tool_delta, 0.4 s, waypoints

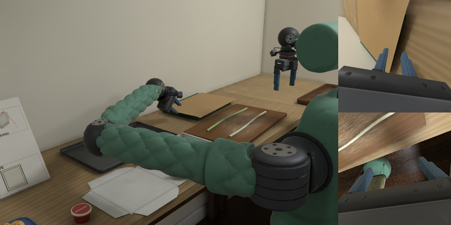R 503 404 1520, 0 100 0, 77 0 64, 110. L 28 531 1616, 47 64 61, -39 77 -51, 31. Camera 599, -1 32 95, 100 2 0

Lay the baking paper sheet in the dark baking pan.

R500500500500500500500 L490495552500501501500
